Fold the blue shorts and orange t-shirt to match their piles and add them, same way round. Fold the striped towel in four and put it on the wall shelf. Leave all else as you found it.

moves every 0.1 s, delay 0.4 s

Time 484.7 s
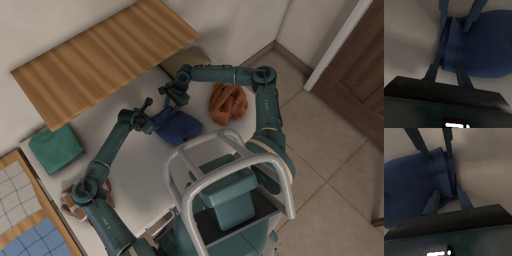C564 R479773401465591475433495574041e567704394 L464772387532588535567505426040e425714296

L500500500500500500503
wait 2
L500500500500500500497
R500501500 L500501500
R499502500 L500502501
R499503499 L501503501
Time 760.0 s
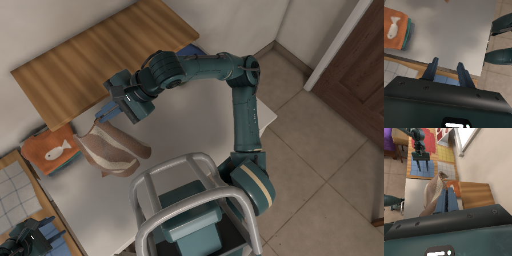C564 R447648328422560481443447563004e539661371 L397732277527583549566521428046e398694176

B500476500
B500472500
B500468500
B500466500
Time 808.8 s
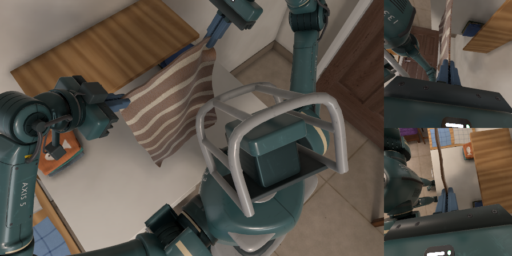C564 R511622362452583472434487574003e582632398 L469621324546570554434486574003e429631239

hold
hold
hold
hold
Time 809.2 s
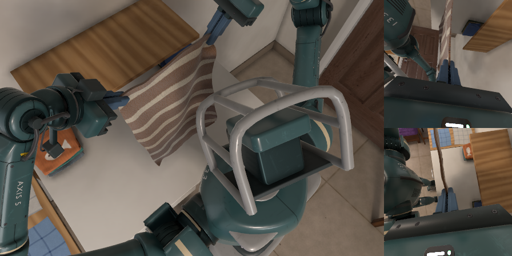C564 R511621362452583472434487574003e582632398 L469620324546570555434486574003e428631239

hold
hold
hold
hold
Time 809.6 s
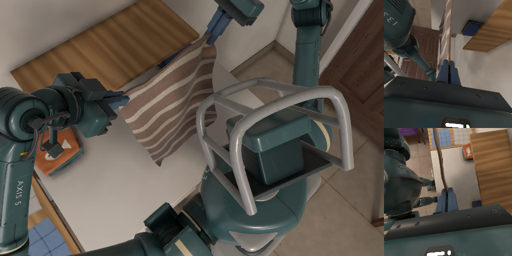C564 R511621362452583472434487574003e582631398 L469620324546570554434486574003e428631239

hold
R500500500
hold
R500500500501500500500 L500501500501500500500
R500500499 L501507500502501498500
R499500498501500500500 L501514499504501496500
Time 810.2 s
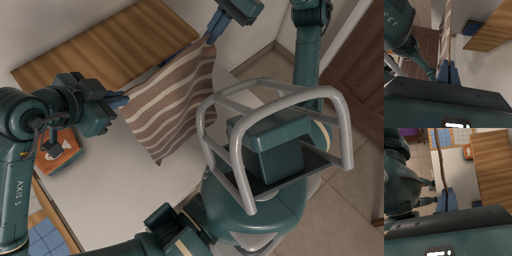C564 R511621362452583472434487574003e582631398 L469620324546570554434486574003e428631239

R498500497501500500500 L501521499505501494500
R498500496502500500500 L501525498506502493500
R499501495502500500500 L501526498506502494500
R500501496502500500500 L501525497506501494500
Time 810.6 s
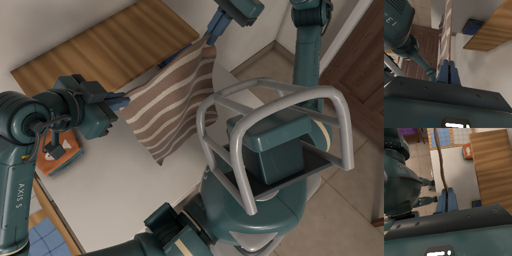C564 R511621362452583473434486574003e582631398 L469623324548567556434486573003e427634237

R500501496502500500500 L502522497505501495500
R500501496502500499500 L501520497504501496500
R500502497 L501517497503501497500
R501502498501500500500 L501513497502501497500
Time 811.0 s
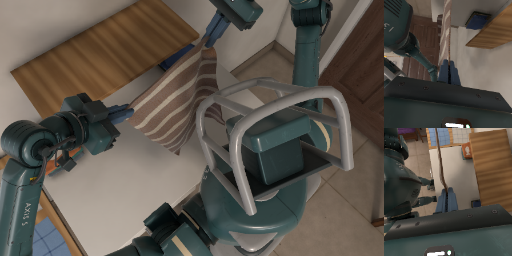C564 R510621360452584475434484573003e581630398 L470634324555556561434486573003e424645229

R502502499502500500500 L500508497
R503503499 L500505497
R503506499501501499500 L500504496
R503510499501501499500 L500503496499500501500
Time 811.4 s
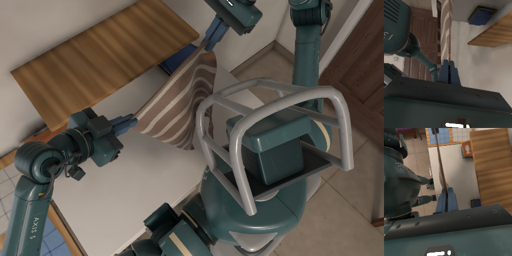C564 R510623359453585477434483573003e581630397 L470641322559550563434486573003e424652224

R504514499502500498500 L500502495498500502500
R504518500502500498500 L500502495498500502500
R504522500501501497500 L500502496498500503500
R504525499501501497500 L500501496497500504500
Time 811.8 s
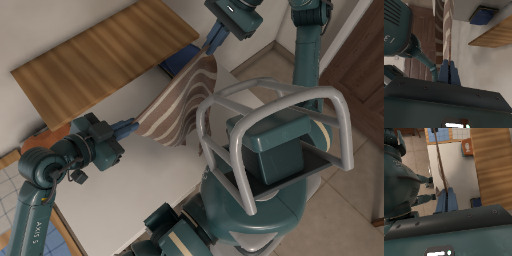C564 R511626358454586479434482573003e581630398 L471643321559550563434486573003e424654223

R504528499501500497500e508509504 L501501496496499504500
R504528499501500497500 L501501495496499504500
R503523499501500497500 L501501496497500504500
R502516499500500498500 L500501497497500503500
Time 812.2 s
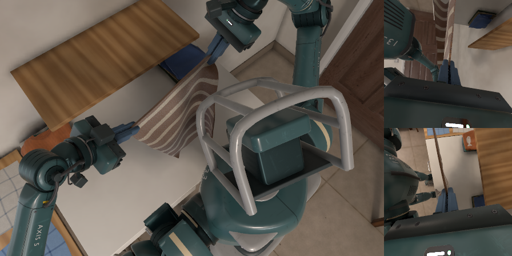C564 R513635357457589482434483574003e583634400 L471644319557554562434485574003e425653223

R501509500
hold
hold
R500499499
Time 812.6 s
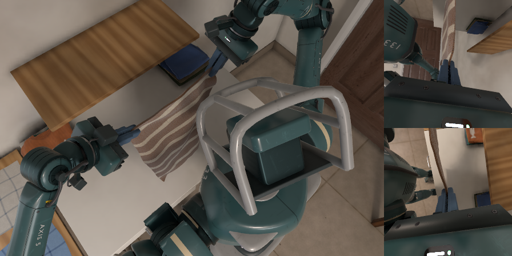C564 R514645357461590483434485574003e586638401 L471645318553560560434486573003e425652223

hold
hold
R500499499
hold
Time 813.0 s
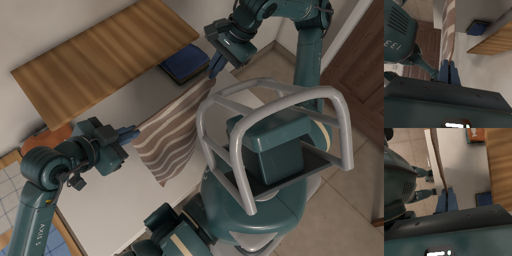C564 R514646357461590482434486574003e586638402 L471645318553561559434486573003e425651223

hold
hold
hold
hold
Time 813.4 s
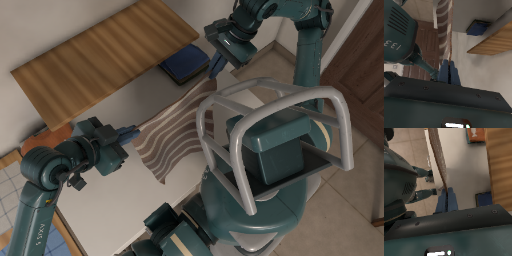C564 R514645356461590482434486574003e586638401 L471645318553561559434486573003e425651223

hold
hold
hold
hold
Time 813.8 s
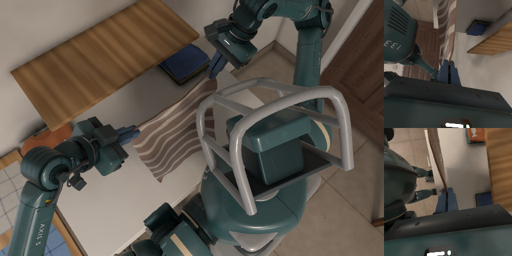C564 R514645356461590482434486574003e586638401 L471645318553561559434486573003e425651223

hold
hold
hold
hold
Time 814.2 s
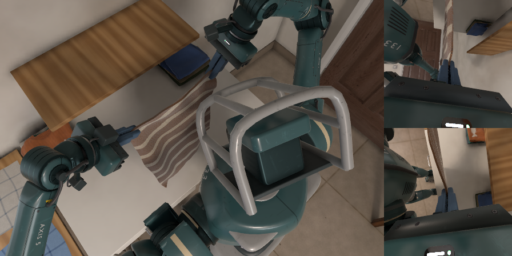C564 R514645356461590482434486574003e586638401 L471645318553561559434486573003e425651223

hold
hold
hold
hold
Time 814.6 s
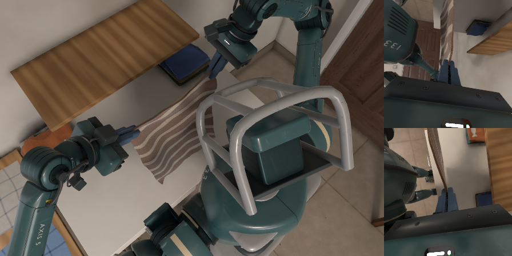C564 R514645356461590482434486574003e586638401 L471645318553561559434486573003e425651223

hold
hold
hold
hold
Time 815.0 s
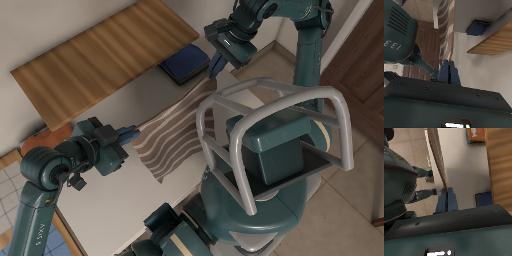C564 R514645356461590482434486574003e586638401 L471645318553561559434486573003e425651223

hold
hold
hold
hold
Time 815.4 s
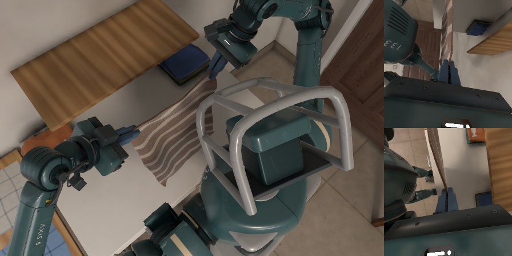C564 R514645356461590482434486574003e586638401 L471645318553561559434486573003e425651223

hold
hold
hold
hold
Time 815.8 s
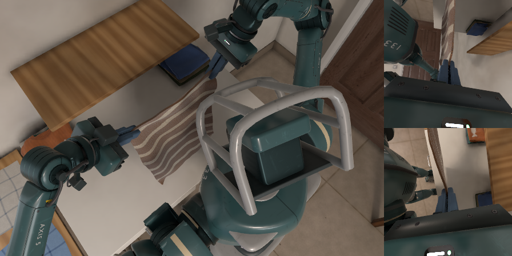C564 R514645356461590482434486574003e586638401 L471645318553561559434486573003e425651223

hold
hold
hold
hold
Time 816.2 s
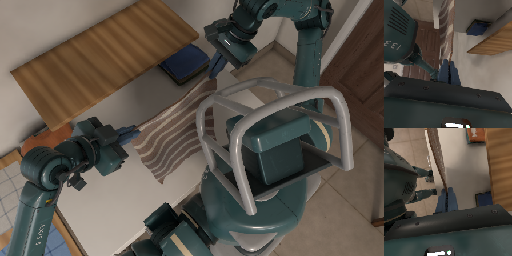C564 R514645356461590482434486574003e586638401 L471645318553561559434486573003e425651223

hold
hold
hold
hold
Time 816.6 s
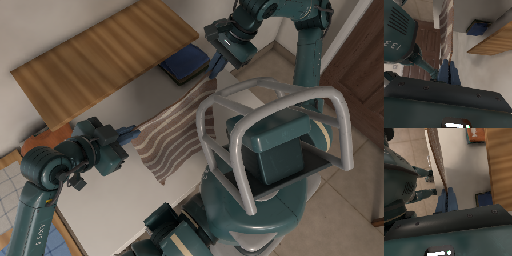C564 R514645356461590482434486574003e586638401 L471645318553561559434486573003e425651223

hold
hold
hold
hold
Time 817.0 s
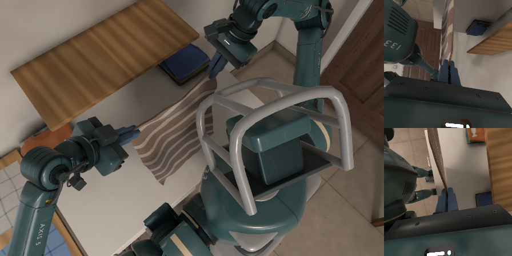C564 R514645356461590482434486574003e586638401 L471645318553561559434486573003e425651223

hold
hold
hold
hold
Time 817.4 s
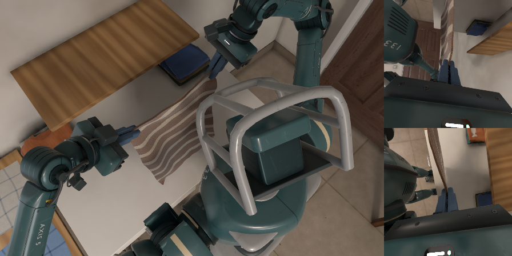C564 R514645356461590482434486574003e586638401 L471645318553561559434486573003e425651223

hold
hold
hold
hold
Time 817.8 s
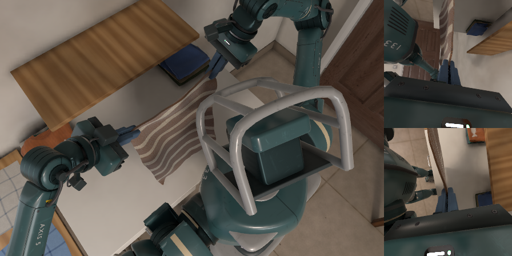C564 R514645356461590482434486574003e586638401 L471645318553561559434486573003e425651223

hold
hold
hold
hold
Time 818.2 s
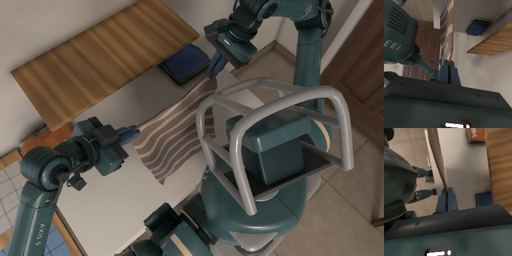C564 R514645356461590482434486574003e586638401 L471645318553561559434486573003e425651223

hold
hold
hold
hold
hold
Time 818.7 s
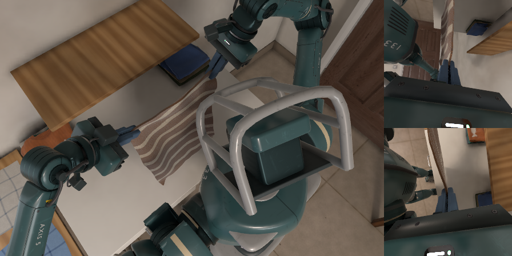C564 R514645356461590482434486574003e586638401 L471645318553561559434486573003e425651223

hold
hold
hold
hold
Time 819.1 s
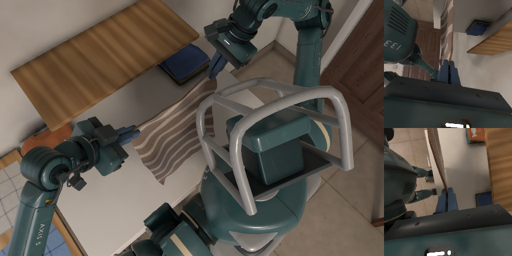C564 R514645356461590482434486574003e586638401 L471645318553561559434486573003e425651223

hold
R502505499501500500500 L501505498
R504511498 L502510495501500501500
R504517498501500501500 L502516494502500502500
R503520499502500502500 L501519496502501502500
